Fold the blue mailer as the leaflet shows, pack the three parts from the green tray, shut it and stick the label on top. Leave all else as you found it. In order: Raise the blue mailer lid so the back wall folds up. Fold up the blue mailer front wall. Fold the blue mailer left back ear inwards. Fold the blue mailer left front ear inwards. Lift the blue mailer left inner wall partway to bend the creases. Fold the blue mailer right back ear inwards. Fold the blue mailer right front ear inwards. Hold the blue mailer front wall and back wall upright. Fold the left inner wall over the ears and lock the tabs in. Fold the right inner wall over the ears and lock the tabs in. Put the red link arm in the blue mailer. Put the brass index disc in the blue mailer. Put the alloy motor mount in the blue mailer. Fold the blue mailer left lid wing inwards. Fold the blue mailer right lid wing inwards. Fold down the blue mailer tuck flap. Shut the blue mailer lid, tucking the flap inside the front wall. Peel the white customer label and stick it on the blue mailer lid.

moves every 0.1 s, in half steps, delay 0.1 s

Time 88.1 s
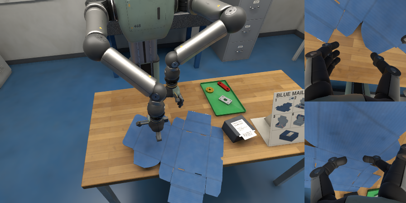C546 R498691378497599513478486597035t500472629i523603629m500525630r477603629e447577400 L521685423500600500403500477079t500549645i523452647m500452647r477452647e580570432

R500482502 L500482500
hold
hold
hold
hold
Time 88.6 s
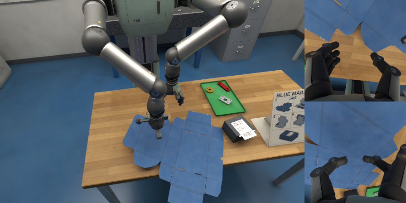C546 R498687378497599513478486597035t500473629i523603629m500525630r477603629e447573400 L521681422500600500403500477079t500549645i523452647m500452647r477452647e580566432

hold
Rt500497504i500498502m500504504r500497503
Rt500486512i500490507m500516512r500490508
Rt500469517i500480513m500533516r500481513
Rt500460513i500476515m500542512r500475515
Rt500465505i500481510m500529505r500480510
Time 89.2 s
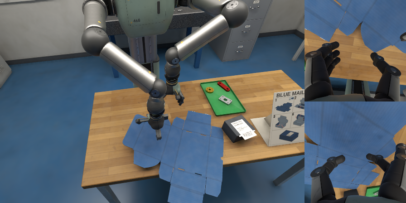C546 R498687378497599513478486597062t500461640i523593636m500541642r477594636e447573400 L521681422500600500403500477079t500549645i523452647m500452647r477452647e580566432

Ri500488506r500488506
Rt500489498m500507499
Rr500498501
hold
B495500499
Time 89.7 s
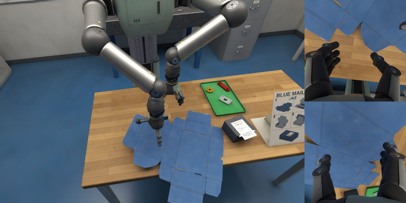C546 R498687378497599513478486597126t500425645i523574647m500573647r477575647e447573400 L521681422500600500403500477079t500549645i523452647m500452647r477452647e580566432

B483501498
B469501496
B457501495
B447502493
B442503492
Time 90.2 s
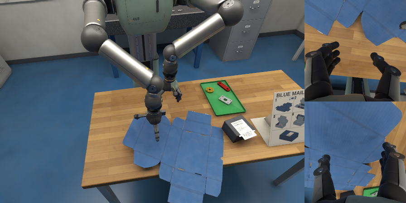C546 R495688389497599514479486597126t500424645i523574647m500574647r477574647e443572412 L518681433500600501402500478079t500549645i523452647m500452647r477452647e577566443

B440503492
B444502493
L502502496500500500500 B451502494
B459501495
B472501496
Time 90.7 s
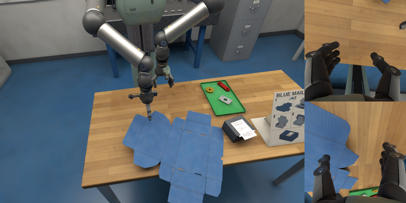C546 R486687421498599513482487597126t500424645i523574647m500574647r477574647e435573444 L510680464500600500402500481079t500549645i523452647m500452647r477452647e570566471

B486500498
hold
hold
hold
hold
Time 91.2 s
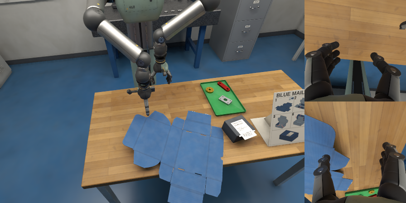C546 R483687428498599514482486597126t500424645i523574647m500574647r477574647e434573452 L508681471500600500402500482079t500549645i523452647m500452647r477452647e568566478

hold
hold
hold
hold
hold
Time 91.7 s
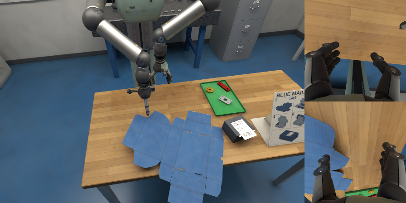C546 R483687429498599513482486597126t500424645i523574647m500574647r477574647e433573452 L508680471500600500402500482079t500549645i523452647m500452647r477452647e568566478

R500498504t500501500m500499500 L502500498500496500500
R497494526496500500500t500504500i500496500m500496500r500496500 L517500488500478500500t500504500i500496500m500497500r500496500
R494490550494500499500t500507500i500493500m500492500r500493500 L535504474500454500500t500507500i500493500m500493500r500493500
R494488574490500499500t500510500i500490500m500490500r500490500 L555508458498428500500t500510500i500490500m500490500r500490500
R492486590488500497500t500511500i500490500m500490500r500490500 L569510445498410500500t500512500i500489500m500489500r500489500
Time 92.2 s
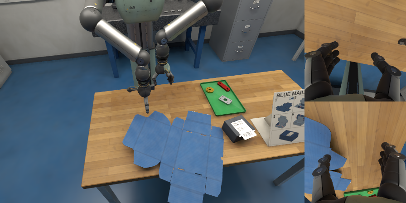C546 R483686433498599511482488598124t500428645i523570647m500570647r477570647e429571452 L512681468500600501406500465085t500552645i523449647m500450647r477449647e571567479

R491484596488500497500t500509500i500490500m500490500r500490500 L575512440500404502500t500514500i500488500m500488500r500488500
R491484596488500499500t500507500i500490500m500490500r500490500e478488499 L575512440500402502500i500488500m500488500r500488500
R491486596488500499500t500506500i500489500m500489500r500490500e496490500 L573512440498404500500t500512500i500490500m500488499r500488499
R491486598490500499500t500506500i500489500m500489500r500489500 L573510440498404498500t500511500i500490499m500489499r500489499
R489486595490500499500t500507499i500489499m500489499r500489499 L571510442500404500500t500512497i500489497m500490497r500490497
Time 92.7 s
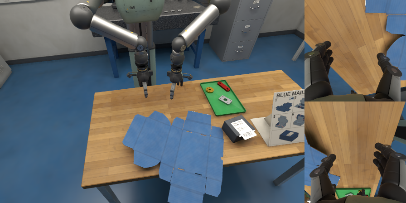C546 R481682458500600499482501598096t500440646i523554647m500554647r477554647e421568451 L532685450500600500470500404119t500568645i523432647m500431647r477431647e583573486

R489486597488500499500t500508499i500489499m500489499r500489499 L574510438498402500500t500511496i500488495m500490495r500490495e504520504
R491486596488500499500t500508499i500489500m500489500r500489500 L573512440498404500500t500513492i500488493m500489493r500489493
R489486597488500499500t500509499i500495500m500495500r500495500 L573510440498404500500t500514491i500488492m500488492r500488492
R489486597488500499500t500510500i500495500m500495500r500495500 L573512442498402500500t500512491i500490492m500489492r500489492
R491486594488500497500t500510500i500497500m500497500r500496500e600496520 L569510441498406500500t500509494
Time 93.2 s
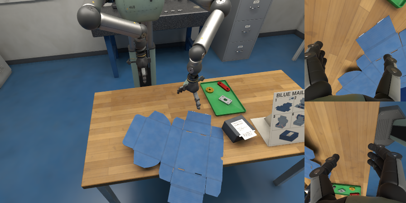C546 R479679484502599487482513598071t500450645i523539647m500539646r477539647e430570452 L552689433500600501559501419126t500585639i523415640m500415640r477415640e585579488

R491488579490500499500t500505500i500499500m500500501r500499500e612480527 L560508452498420500500i500496497m500496497r500496497
R493490558494500499500t500506500i500494500m500494500r500495500e587486528 L544504465498442498500
R496494532496502500500t500501500i500499500m500499500r500499500 L522502482500468498500e473510487
R495498511t500504500m500499500
Rt500508500i500497500m500497500r500497500
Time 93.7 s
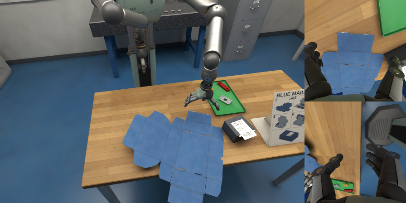C546 R478676501504598479482521596057t500459645i523534647m500535647r477535647e454568458 L567692422500600501596501471126t500594633i523408635m500408635r477408635e580586486

R496502502502500500500t500516498i500492499m500492499r500492499
Rt500501500i500501500m500501500r500501500
hold
Rt500494501
hold
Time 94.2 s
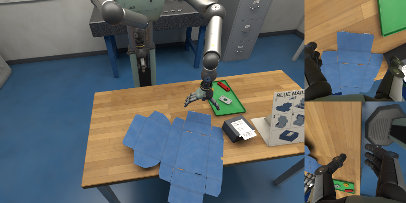C546 R478676501504598480482521596049t500466645i523533646m500533647r477533646e454568458 L566691421500600501596500471126t500594633i523408635m500408635r477408635e579585485

hold
L496496504
hold
hold
hold
L500518502
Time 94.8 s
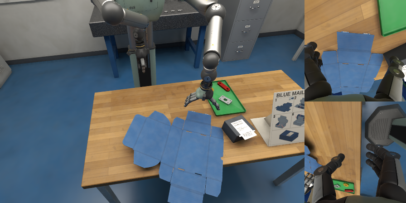C546 R478676501504598480482521596054t500463645i523535646m500535647r477535646e454568458 L566691421500600500596500471126t500594633i523408635m500408635r477408635e579585485

L500542502
L498566502
L498578502
L498570502498502500500
L498552502
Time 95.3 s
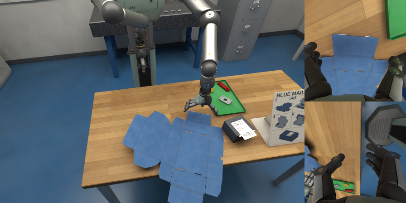C546 R478676501504598480482521596054t500463645i523535646m500535647r477535646e454568458 L566705421500600501596500471126t500594633i523408635m500408635r477408635e572594484

L498536504
L498524504
L498514502
L498508504
L498502504
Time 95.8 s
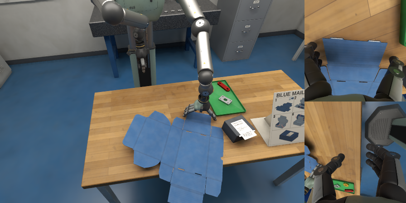C546 R478676501504598480482521596054t500463645i523535646m500535647r477535646e454568458 L567716421500600500595500470126t500594633i523408635m500408635r477408635e562601483

L500498504
hold
Lt500496503i500502501m500502501r500502501
Lt500492505i500505504m500505504r500505504
Lt500489507i500509506m500509506r500509506
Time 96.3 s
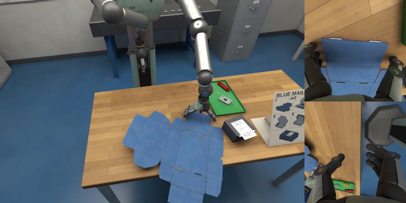C546 R478676501504598480482521596054t500463645i523535646m500535647r477535646e454568458 L566716421500600500595500470126t500592634i523409635m500409635r477409635e561602483

Lt500494505i500511508m500511508r500511508
Lt500496503i500505504m500505504r500505504
Lt500495503i500505503m500505503r500505503
R498500502 Li500502501m500503501r500502501
Lt500485507i500508504m500508504r500508504
Lt500475510i500513506m500513506r500513506
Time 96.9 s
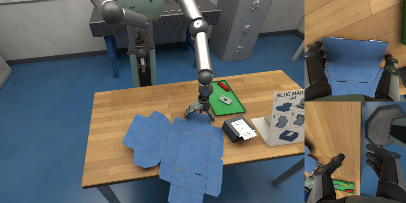C546 R478676501504598480482521596054t500463645i523535646m500535647r477535646e454568458 L566716421499600500595501470126t500585639i523415641m500416641r477416641e561602483

Lt500465511i500518507m500518507r500518507
Lt500472508i500513505m500514505r500515505
Lt500480506i500509503m500510504r500511504
Lt500486505i500506502m500507503r500508503
L497508508t500492503i500503501m500505502r500505502
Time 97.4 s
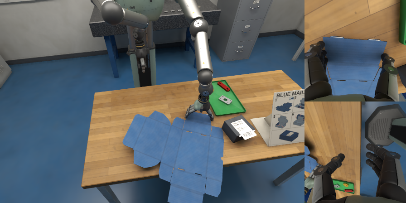C546 R477676501504598480482521596054t500463645i523535646m500535647r477535646e454568458 L567715420500600500595500470126t500577643i523421643m500420643r477420642e561601483

Lt500496502i500501501m500503502r500503502
Lt500499501i500499500m500501501r500502501
hold
Lt500498501i500501500
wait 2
L497504508500508498500
L497504508500516498500
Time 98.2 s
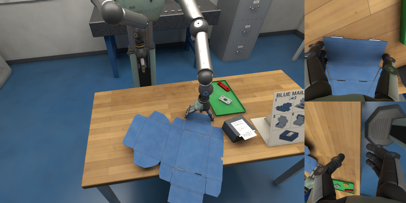C546 R477676501504598480482521596054t500463645i523535646m500535647r477535646e454568458 L566715420500600500595500469126t500580642i523419642m500419642r477419642e561601483

L495504509500526500500i500501501
L494504513502534500500
L494504513502538498500
L490504513500538498500i500503502r500502501
L490504513500538500500
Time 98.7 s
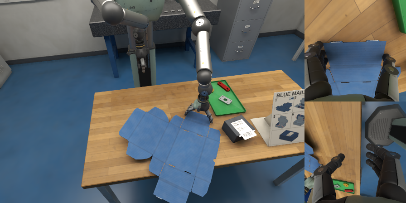C546 R478676501504598480482521596054t500463645i523535646m500535647r477535646e454568458 L566715421500600500584500445126t500580642i523418642m500418642r477420642e563600483

L494504513500540500500
L494504513500538498500
L492504513500538498500
L494504513500540500500t500496502i500504502r500501501
L495504511500540500500
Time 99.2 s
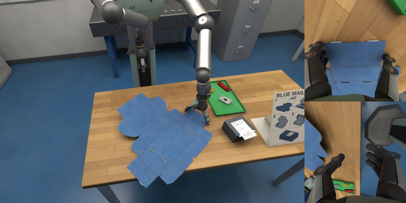C546 R478676501504598480482521596054t500463645i523535646m500535647r477535646e454568458 L564715423500600500560500420126t500580642i523418642m500419643r477420643e567597483

L495504511500538498500
L495504511500538498500t500495502
L495504511500538498500
L495504511500538498500m500503501
L495504511500532500500i500504502e498508500
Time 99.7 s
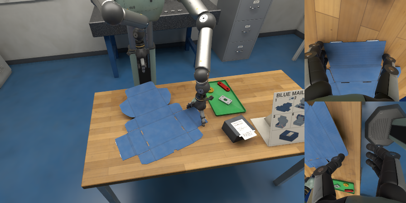C546 R478676501504598480482521596054t500463645i523535646m500535647r477535646e454568458 L563715425500600500530500405126t500580642i523418642m500419643r477420643e569594483

L497504510500522500500e498512504
L499504508500512500500
Lm500502501
hold
hold
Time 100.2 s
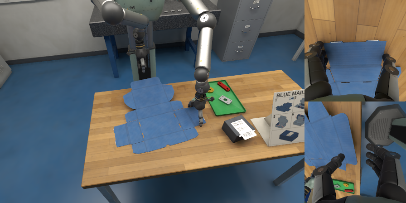C546 R478676501504598480482521596054t500463645i523535646m500535647r477535646e454568458 L562715425499600500517500401126t500580642i523418642m500419642r477420643e569594483

L498504504500506498500
L498504504500512498500
L500504504500514500500
L501504506500516500500
L501504506500516500500
L501504506500514500500
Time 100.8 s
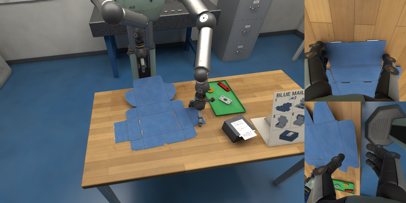C546 R477676501504598480482521596054t500463645i523535646m500535647r477535646e454568458 L563715425500600500509500400126t500580642i523418642m500419642r477420643e569594483

hold
hold
hold
R502504502498500500500 L499500506t500497501i500502501m500501501r500501500
R506510503 L499494506t500501500i500500501m500500501r500500501
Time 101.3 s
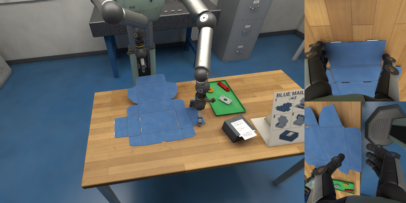C546 R478676501504598480482521596054t500463645i523535646m500535647r477535646e454568458 L563715425500600500504500400126t500580642i523418642m500419642r477420643e569593483

R509516505496500500500 L500480504i500499500m500499500r500499500
R511520505 L498466504t500502499i500502501m500503501r500501500
R513522506496502500500 L500474504500498498500m500506503r500505502
R511524505496502500500 L498490504500496500500m500509503r500508503
R509524505496500498500 L496498502500494500500m500511503r500510503
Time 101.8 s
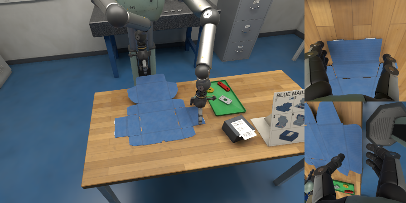C546 R481681502504597477483523596054t500463645i523535646m500535647r477535646e459573460 L563710426500600500504500400126t500582641i523419643m500421644r477421644e573589483

R510522503496500498500 L498498502500494500500m500511502r500509502
R508524503496502500500 L498498500500494500500m500507501r500507501
R504524504 L498498502500494500500t500499500i500503501m500501500r500501500
R504524502498500500500 L496500504500494500500t500487506i500510504m500505502r500506502
R500526502 L498500502500494500500t500497502i500503501m500501500r500501500
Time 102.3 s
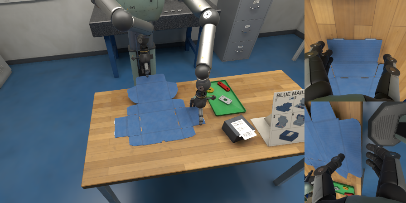C546 R483687502504596474484526595054t500463645i523535646m500535647r477535646e463579463 L563710425500600500509500400126t500582641i523420644m500434647r477432647e572590483

R498526502 L498498502500494500500t500495503i500504502r500502500
R498526502 L498498502500494498500t500495501i500504501
R498526502 L498498502500494498500t500493501i500507501
R498526502e478532496 L498500504500496500500
R498520502e472534495 L498504504t500495500i500505500
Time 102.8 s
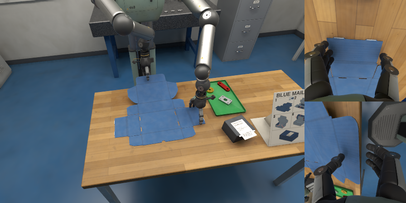C546 R484694502504596473484527595054t500463645i523535646m500535647r477535646e463585464 L563711425500600500515500401121t500574645i523428646m500435647r477435647e572591483

R498514500e476526495 L498510502t500496501i500501500r500501500
R499508492 L498514502t500486503i500507501m500508501r500508501
R502502484500500498500 L498516504t500475504i500513503m500514502r500514502
R504498478 L498516502498498500500t500474503i500513503m500515502r500514502
R502498480 L497522506t500481502i500509502m500511502r500511502
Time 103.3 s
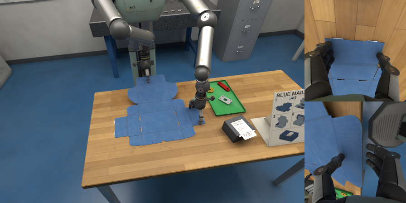C546 R484699500504596474484527595054t500463645i523535646m500535647r477535646e457590463 L563713425500600501516501401110t500565646i523436647m500437647r477437647e570593483

R501498488 L497524508t500488501i500505501m500506501r500507501
Lt500494501i500503501m500504501r500504501
Lt500497501i500501501m500502501r500502501
Lt500500501i500500501m500501500r500501500
Lt500502500i500499500m500499500r500500501
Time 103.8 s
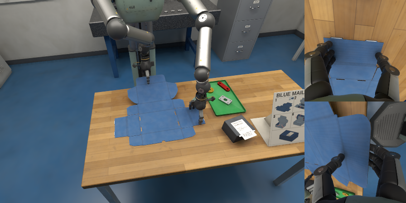C546 R484699497505596474484527595054t500463645i523535646m500535647r477535646e455589461 L563713424499600501517501401106t500563647i523436648m500439647r477439647e568594483

Lt500500499i500501499m500498500r500498500
R500500500 Lt500501499i500500499
R502500498
Lt500502499m500498500r500498500
Li500499500
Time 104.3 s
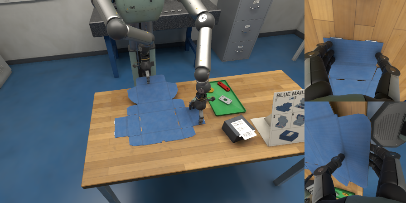C546 R485699497505596474484527595054t500463645i523535646m500535647r477535646e455589461 L563713424499600501517502401107t500563646i523437647m500438647r477438647e568594483

Lt500503499
Lm500497500r500497500
R500488498
R501470494504500500500
R501456488506500501500
R504448482508500501500
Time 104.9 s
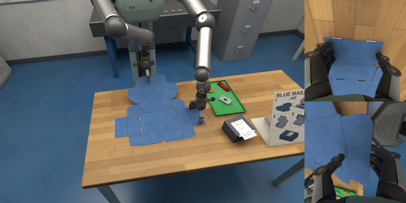C546 R485695496504597475484525595054t500463645i523535646m500535647r477535646e454586460 L563713424499600502517502401108t500564646i523436647m500438647r477438647e567594482

R505438476510502503500
R506428468510502503500
R507424458510500501500
R508424451508500501500e446428482
R508426445506500501500e447430488
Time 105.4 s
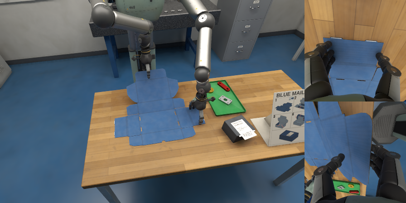C546 R486676487503599484484517597055t500463645i523536646m500536647r477536646e443570454 L563713424499600502517502401108t500564646i523436647m500438647r477438647e567594482

R511430443506500501500e447438492
R511434441506500501500
R511444439506500503500
R511452437506500503500
R511454437506500501500
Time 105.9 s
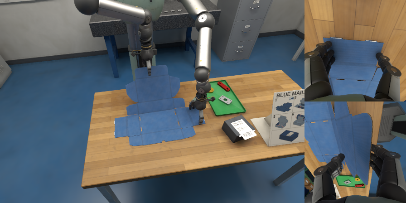C546 R489659471501599489484511598055t500463645i523536646m500536647r477536647e431554452 L563713424499600502517502401108t500564645i523436647m500438647r477438647e568594482

R507464453
R504482478
L497522512
hold
hold
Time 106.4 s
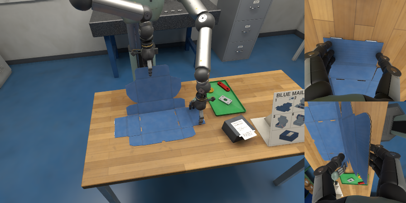C546 R490653463501600491484509598055t500463645i523536646m500536647r477536647e426550453 L563713424499600502517502401108t500564645i523436647m500438647r477438647e568594483

hold
hold
R500502500
hold
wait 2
R506482468490500499500
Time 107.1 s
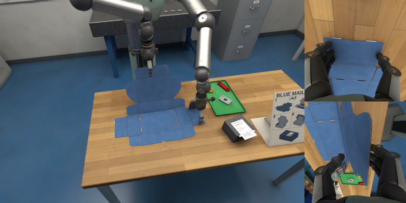C546 R491653463501600491484509598055t500463645i523536646m500536647r477536647e426550453 L563713424499600502517502401108t500564645i523436647m500438647r477438647e568594482

R512464433480500498500
R514458413476500495500e497464508
R517460405472500495500
R518466397470500495500
R518474391468500494500
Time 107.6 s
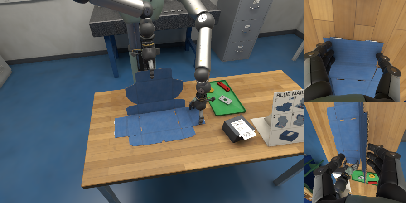C546 R494644442505596472485528595055t500463645i523536647m500536647r477536647e426543454 L563713424499600502517502401108t500564645i523436647m500438647r477438647e567594483

R519482389460500493500
R518492391455500493500m500499500
R518506391451500490500e523522497
R518520393449500490500e529534495
R518536397447500490500e535552494
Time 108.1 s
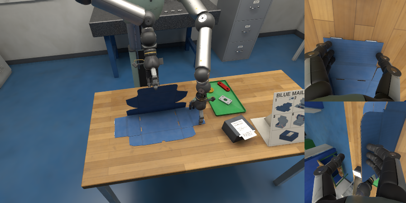C546 R499642410510577437488564576055t500463645i523536647m500536647r477536647e430544454 L563713424499600502517502401108t500564645i523436647m500438647r477438647e567594483

R517550401447500490500e529580491
R516558413451500490500e515604490
R513566425455500491500e523602497
R506562444460500493500e528586503
R507556460466498494500e535576512
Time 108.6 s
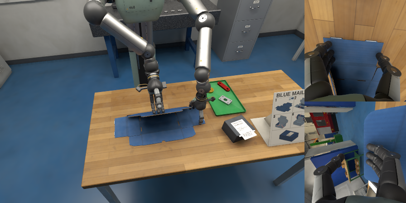C546 R503656385514541410494591541055t500463645i523536646m500536647r477536647e437565453 L563713424499600502517502401108t500564645i523436647m500438647r477438647e568594483

R506552468470498495500e544568517
R507544475476498495500e538566518
R502508498496498498500e500516502
R495470526518500502500
R488442549534500506500
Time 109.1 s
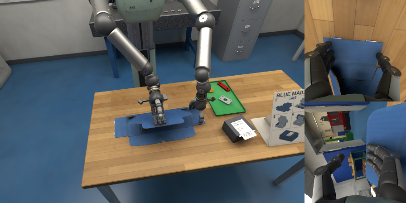C546 R504664380515526405496596526054t500463645i523535646m500535647r477536646e443580455 L563713424499600502517502401108t500564645i523436647m500438647r477438647e568594483

R488428569545500507500
R489428581549500508500e421476489
R486434587549500508500e450482496
R486446591549500508500e480466498
R485456597549500510500e502442500
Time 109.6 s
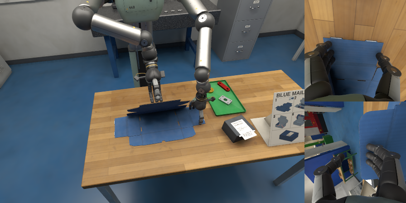C546 R501648398513560421490580559054t500463645i523535646m500535647r477536646e423570451 L563713424499600502517502401108t500564645i523436647m500438647r477438647e568594483

R484468603549500510500e512424503
R482482605547502509500e515420508
R480494606545502509500e515422512
R480508604539500509500e513434514
R480518602535500508500e509464509
